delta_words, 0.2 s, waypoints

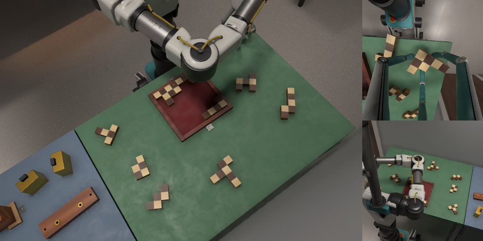R 175 904 767, 0 100 0, 99 0 14, 53, tips 0 -32 200, 32 17 200, -27 15 200. Base. Camera 961, -6 92 39, 100 7 0

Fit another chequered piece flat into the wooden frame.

R left 7 up 1 near 9 cw 7 close 15t500504499i481496496m520494495 B500500500
